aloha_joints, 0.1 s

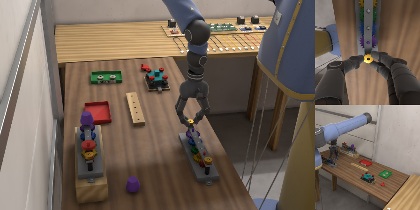R joints 104 11 -118 128 -61 -5 -155, 501 44 94, 2 0 -100, 100 -5 2, 14, tips 0 -20 176, 15 18 178, -15 17 177. Torso joints 795. Base. Camera 884 1310 915, -17 -85 -50, -98 18 2
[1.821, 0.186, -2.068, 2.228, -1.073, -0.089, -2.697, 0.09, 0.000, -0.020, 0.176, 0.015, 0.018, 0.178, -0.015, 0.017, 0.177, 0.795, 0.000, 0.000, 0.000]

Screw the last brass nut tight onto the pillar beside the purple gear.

[1.805, 0.191, -2.055, 2.229, -1.091, -0.103, -2.461, 0.00, 0.000, -0.009, 0.173, 0.015, 0.008, 0.175, -0.015, 0.009, 0.174, 0.795, 0.000, 0.000, 0.000]
